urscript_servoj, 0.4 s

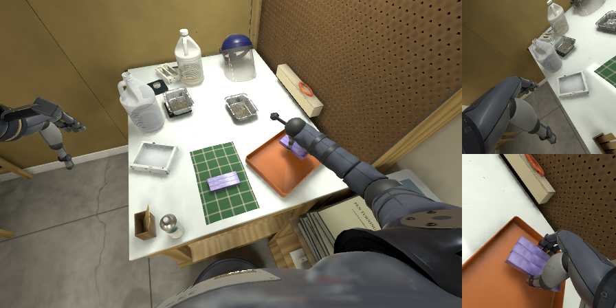R joints 23 40 -32 83 9 -81 85, 546 -427 938, 0 0 -100, 48 -88 0, 54, tips 15 9 124, 21 78 126, 4 78 125, -12 78 121, -28 74 109. L joints 41 54 -22 126 51 -98 41, 492 280 1238, 0 0 -100, -100 0 0, 96, tips 15 12 123, 21 -106 124, 4 -106 125, -12 -107 122, -28 -104 102. Torso joints 901. Base. Head -15 55. Camera 120 -19 1601, 55 -15 -82, -26 -97 0
servoj([0.4030, 0.7030, -0.5663, 1.4485, 0.1503, -1.4130, 1.4819]) # right
rq_move(111) # right
set_thumb([0.015, 0.009, 0.124]) # right
set_index([0.021, 0.078, 0.126]) # right
set_middle([0.004, 0.078, 0.125]) # right
set_ring([-0.012, 0.078, 0.121]) # right
set_little([-0.028, 0.074, 0.109]) # right
servoj([0.7093, 0.9455, -0.3849, 2.1981, 0.8986, -1.7158, 0.7222]) # left
rq_move(0) # left
set_thumb([0.015, 0.012, 0.123]) # left
set_index([0.021, -0.106, 0.124]) # left
set_middle([0.004, -0.106, 0.125]) # left
set_ring([-0.012, -0.107, 0.122]) # left
set_little([-0.028, -0.104, 0.102]) # left
set_torso([0.901])
set_base([0.000, 0.000, 0.0000])
set_head([-0.2610, 0.9597])

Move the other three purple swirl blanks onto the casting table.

servoj([0.3715, 0.7066, -0.5994, 1.6103, 0.1423, -1.4517, 1.4301]) # right
rq_move(151) # right
set_thumb([0.016, 0.037, 0.120]) # right
set_index([0.021, 0.063, 0.123]) # right
set_middle([0.005, 0.070, 0.124]) # right
set_ring([-0.012, 0.074, 0.121]) # right
servoj([0.7090, 0.9458, -0.3847, 2.1990, 0.8986, -1.7161, 0.7227]) # left
set_base([0.000, 0.000, 0.0001])
